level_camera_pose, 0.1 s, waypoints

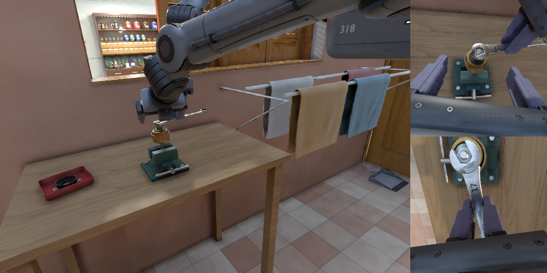R -99 195 713, -11 99 -8, -62 -1 78, 18. L -132 163 600, -27 57 77, 95 0 33, 94. Base. Camera 370, -2 36 93, 100 4 0
R475549428489599492438499578018 L467541400473557577595500533094 B500500500

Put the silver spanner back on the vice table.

R476549429490599491438500579008
